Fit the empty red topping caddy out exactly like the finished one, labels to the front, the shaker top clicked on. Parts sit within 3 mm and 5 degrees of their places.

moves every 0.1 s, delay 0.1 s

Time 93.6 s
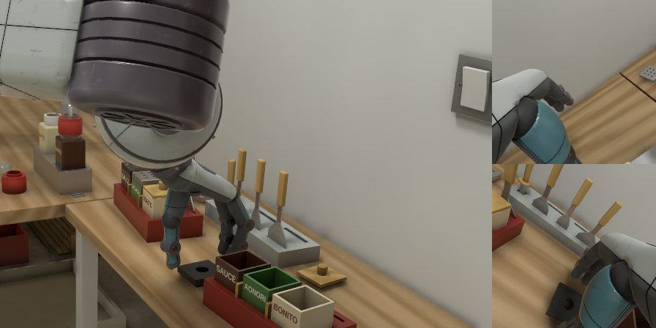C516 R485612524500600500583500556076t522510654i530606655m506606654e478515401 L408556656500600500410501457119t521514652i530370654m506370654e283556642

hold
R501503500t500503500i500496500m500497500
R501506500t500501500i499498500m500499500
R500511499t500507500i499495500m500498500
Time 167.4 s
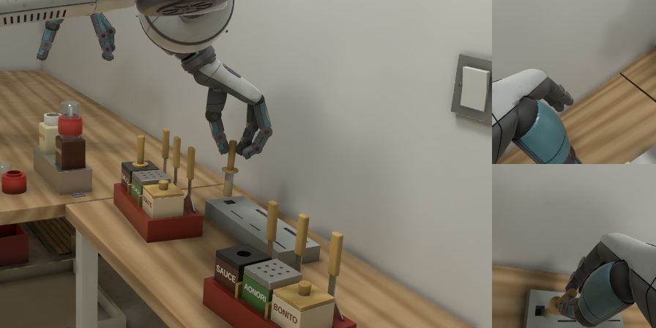C516 R495585588500600500600500509016t530543654i530574655m506585654e477499472 L408556657501600500410500457119t521514652i530370654m506370654e283556642

R504486445e508486446
R504487445499499500500e506488446
R504487446e504490445
R504489445e501492446
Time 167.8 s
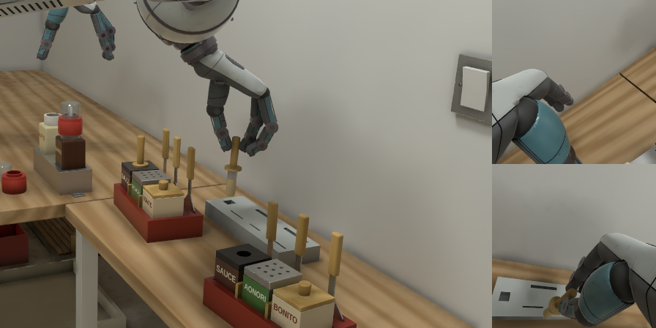C516 R496578567500600501600500510016t530543654i530574655m506585654e480493451 L408556656501600500410501457119t521514652i530370654m506370654e283556642

R505486445e498489444
R503489444e496492443
R504488444e494496442
R504488445e491496444
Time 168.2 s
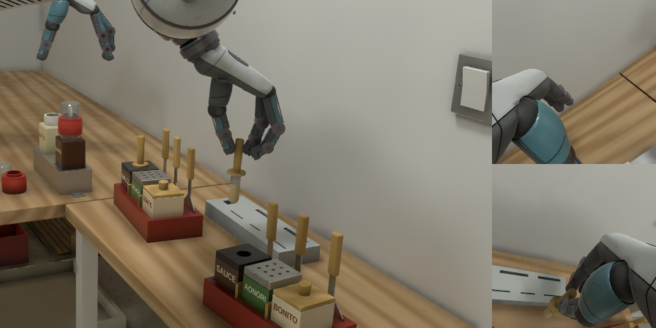C516 R498573545501600500599499510016t530543654i530574655m506585654e480490429 L408556656501600500410501457119t521514652i530370654m506370654e283557642

R504486446e488495443
R503488446e486499443
R504488445e483501443
R504492444e481506443
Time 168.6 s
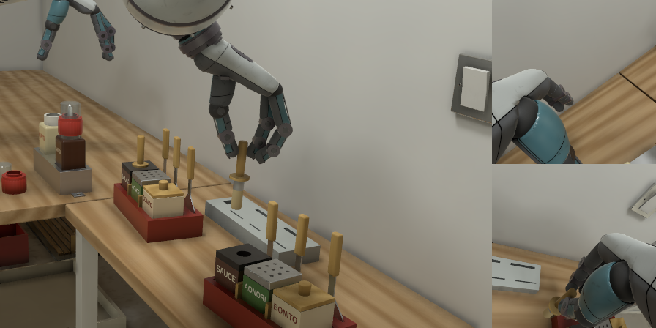C516 R499569525500600500599500510016t530543654i530574655m506585654e475489405 L408556656501600500410501457119t521514652i530370654m506370654e283556642

R504499449e481509448
R503512457
R502522470
R501523485
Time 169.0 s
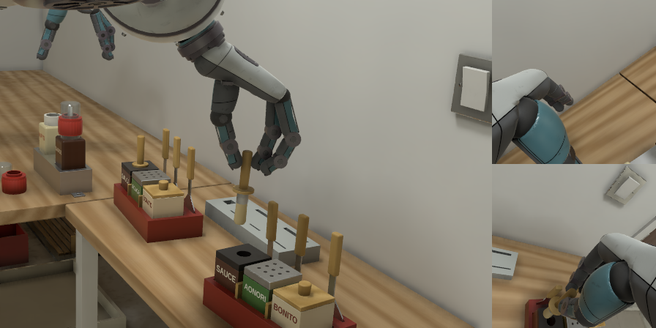C516 R501567502500600500599500510016t530543654i530574655m506585654e468492384 L408556656501600500410501457119t521514652i530370654m506370654e283557642

R501516497
hold
R500502501
hold
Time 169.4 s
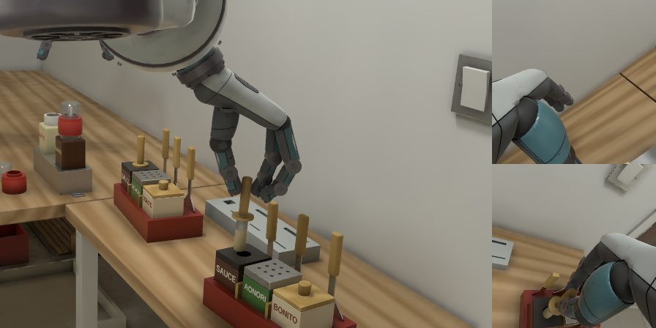C516 R501574498500600500599500510016t530543654i530574655m506585654e467497381 L408556656500600500410500457119t521514652i530370654m506370654e283556642

hold
R501500500500499498500
R501500500500499496500
R501501500500499496500
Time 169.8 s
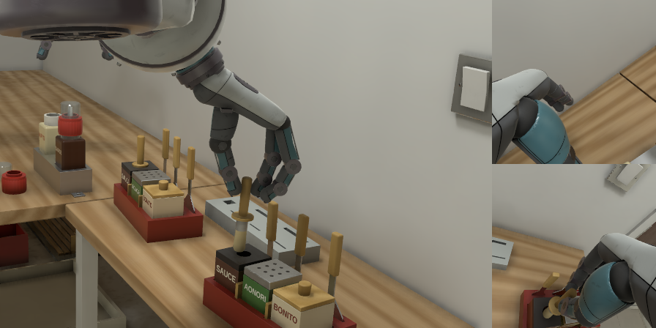C516 R501574498501600500599499510016t530543654i530574655m506585654e467497381 L408556656500600500410501457119t521514652i530370654m506370654e283556642

R500501499500500497500
R501502499
R500503499
R500507500e501500502
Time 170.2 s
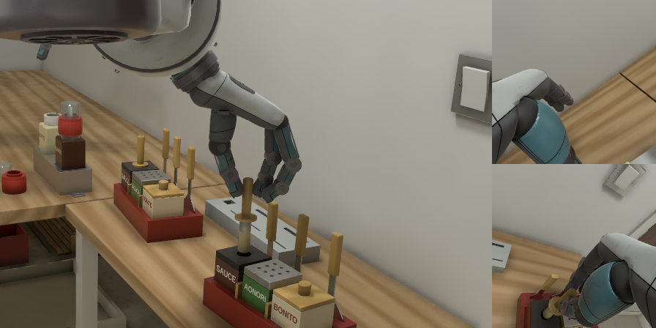C516 R502575498505600500599495511016t530543654i530574655m506585654e467497381 L408556656500600500410501457119t521514652i530370654m506370654e283556642

R500511500e501499503
R500515500e502503503
R500518500
R501516501500500499500
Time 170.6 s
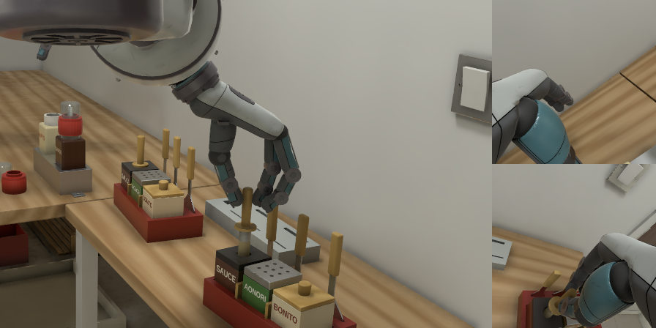C516 R501579498505600499599495511016t530543654i530574655m506585654e468498382 L408557656500600500410500457119t521514652i530370654m506370654e283557642

R500520500
R500517500
R500514500
hold
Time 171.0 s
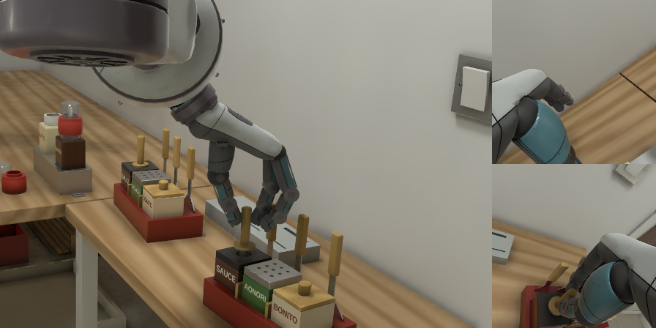C516 R502586498505600499599495511016t530543654i530574655m506585654e469501383 L408556656500600500410501457119t521514652i530370654m506370654e283557642

R500503500
hold
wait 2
R500499500t500501500i500498499
Rt500501500i500499500
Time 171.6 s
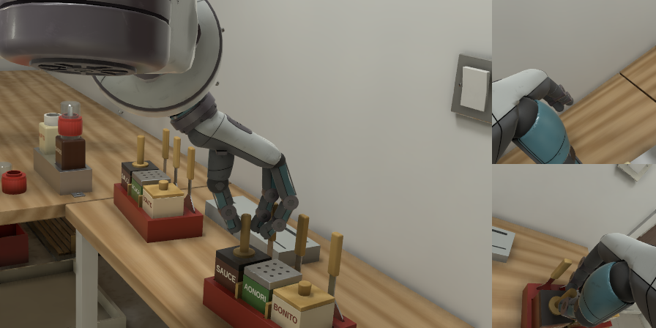C516 R502588498506600499599494511016t530543654i530574655m506585654e469502383 L408556656500600500410501457119t521514652i530370654m506370654e283557642

Rt500499500i500501500m500501500
hold
Rt500499500i500501500m500502500
R500498500t500499500i500502500m500502500
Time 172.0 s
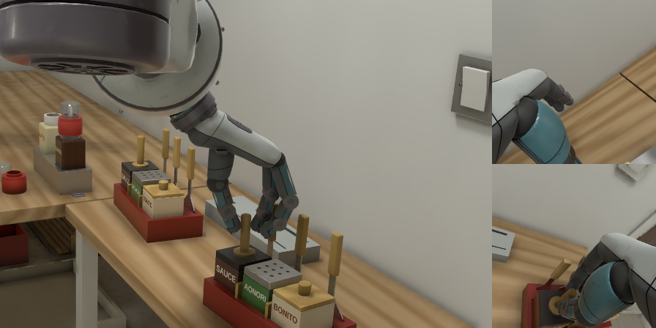C516 R502588498506600499599494511019t530542654i530575655m506586654e469502383 L408556656500600500410501457119t521514652i530370654m506370654e283557642

R500492500t500495500i500505500m500505500e499495499
R500485499t496489500i500510500m500507500e497492499
R500478499500499500500t494490499m500505500e495488494
R500475495500498501500t494494499m500502500e492490489
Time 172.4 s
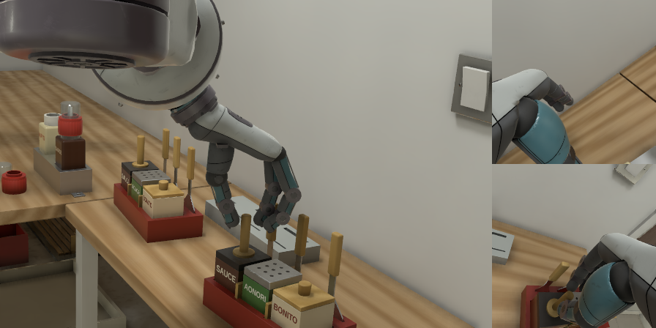C516 R502586498506600499599494511025t529539654i530579655m506590654e469501382 L408556656500600500410500457119t521514652i530370654m506370654e283556642

R501466486500494501500t496498499i500501499m500499500e483491473
R502463473500489501500t497499500m500498500e473498458
R503464462500485502500m500497500e464504446
R504464457500482502500m500497500e459510444
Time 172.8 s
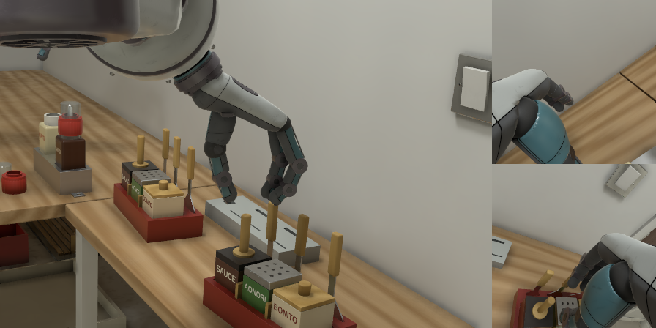C516 R502574495505600500599495517037t523531653i530585655m506593654e463498373 L408556657501600500410500457119t521514652i530370654m506370654e283557642

R504466455500481502500m500497500e457515447
R504468456500481502500m500497500e458520452
R504471458500482502500m500497500e462520461
R504479461499484502500m500497500e468518469
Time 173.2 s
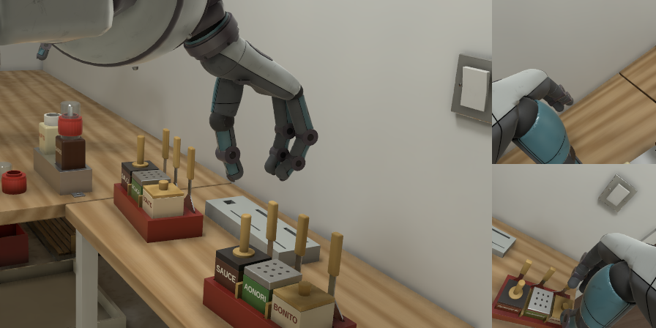C516 R503560477503600500592498540036t522530653i530585654m506589654e446503351 L408556656501600500410501457119t521514652i530370654m506370654e283557642

R503490471499488502500
R502501483500492502500
R501505493
hold
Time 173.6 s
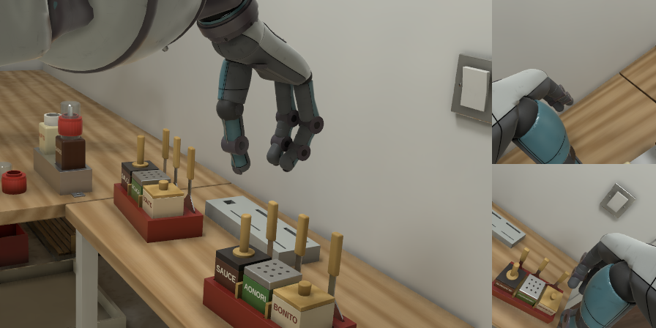C516 R504554463500600500581500559035t522530653i530585654m506586654e436509342 L408556656501600500410501457119t521514652i530370654m506370654e283556642

hold
hold
hold
hold
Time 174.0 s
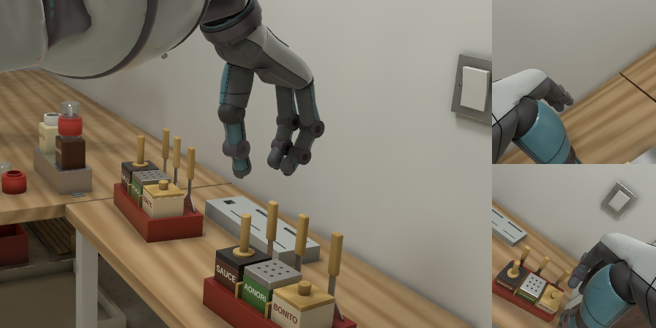C516 R504554463499600500581501559035t522530653i530585654m506586654e435510342 L408556656500600500410500457119t521514652i530370654m506370654e283556642

hold
hold
hold
hold
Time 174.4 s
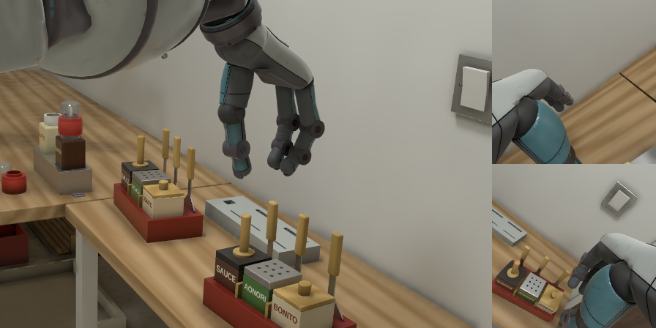C516 R504554463499600500581501559035t522530653i530585654m506586654e435510342 L408556656500600500410500457119t521514652i530370654m506370654e283556642

hold
hold
hold
hold
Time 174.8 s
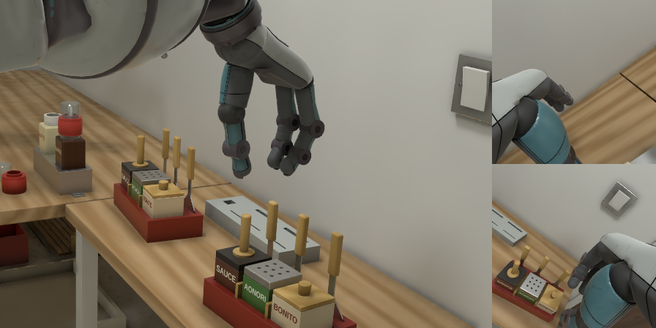C516 R504554463499600500581501559035t522530653i530585654m506586654e435510342 L408556656500600500410501457119t521514652i530370654m506370654e283556642

done
